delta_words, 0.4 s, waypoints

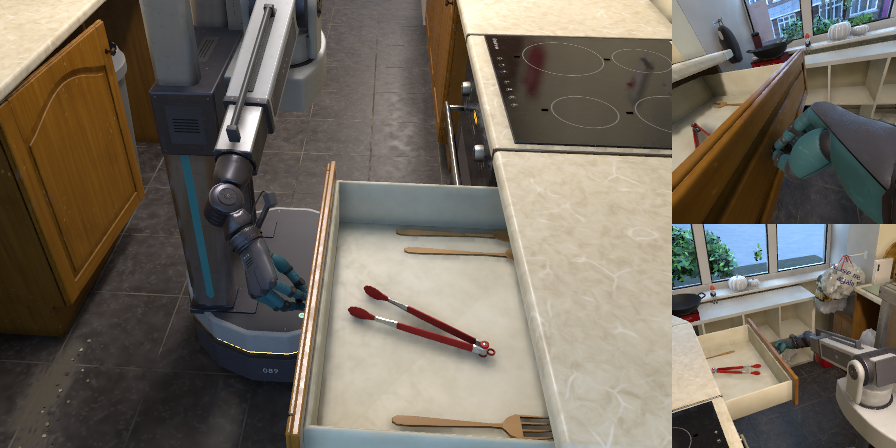R -62 831 813, 77 64 -6, -8 0 -100, 4, tips 17 40 120, 21 55 121, 3 64 124, -12 55 119, -28 57 108. Camera 893, 0 63 78, 100 0 0

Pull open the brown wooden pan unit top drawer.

R left 23 down 1 away 3 tipaway 0 close 4t496515493i499492497m501484493r500500500l500500500
